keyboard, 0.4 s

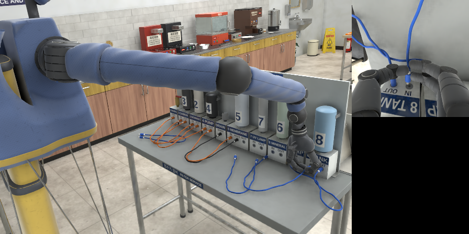R 500 746 1163, 17 98 -5, -59 14 79, 0, tips 0 -14 159, 15 6 161, -15 11 160. Camera 788, -3 36 93, 100 8 0

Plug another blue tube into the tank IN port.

> w2 thumb 0 -2 1 middle 0 1 1
